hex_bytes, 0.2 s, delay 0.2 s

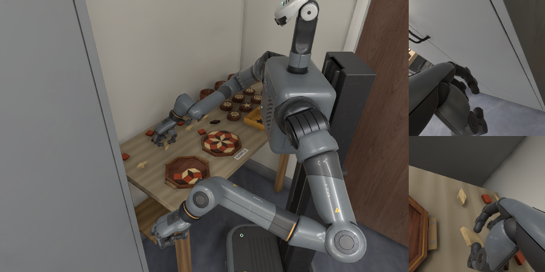R -187 816 1044, 0 100 0, -98 0 -21, 9, tips 17 28 108, 25 61 110, 6 45 64, -13 42 57. L -108 763 510, 0 100 -1, 99 1 17, 13, tips 17 -26 108, 26 -67 109, 6 -44 74, -13 -40 67. Base. Camera 868, -1 59 80, 100 1 0

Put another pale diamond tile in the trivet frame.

A3A8668238077EE65CFFF800800800800800800800800800800800800800800800800800800DD6800800800800800800800800800800800800800800800
